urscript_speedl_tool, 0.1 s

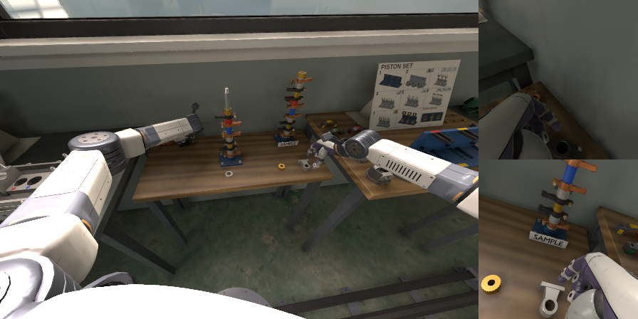R 313 499 481, -30 95 2, 9 1 100, 45, tips 16 5 124, 15 88 126, 6 44 74, -10 40 66, -21 39 60. L -277 530 676, 7 87 49, 99 1 -14, 25, tips 15 -19 124, 15 -75 125, 6 -43 74, -10 -41 66, -22 -39 60. Base. Head 12 46. Camera 578, 0 72 69, 100 0 0

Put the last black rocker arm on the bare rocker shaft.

speedl(in_tool([-0.024, 0.060, 0.064, 0.12, -0.14, -0.47]), a=5) # right
rq_move(134) # right
set_thumb([0.000, 0.000, 0.000]) # right
set_index([0.000, 0.000, 0.000]) # right
set_middle([0.000, 0.000, 0.000]) # right
set_ring([0.000, 0.000, 0.000]) # right
set_little([0.000, 0.000, 0.000]) # right
speedl(in_tool([0.000, 0.000, 0.000, 0.00, 0.00, 0.00]), a=5) # left
rq_move(188) # left
set_thumb([0.000, 0.000, 0.000]) # left
set_index([0.000, 0.000, 0.000]) # left
set_middle([0.000, 0.000, 0.000]) # left
set_ring([0.000, 0.000, 0.000]) # left
set_little([0.000, 0.000, 0.000]) # left
set_base([0.000, 0.000, 0.00])
set_head([0.00, 0.00])
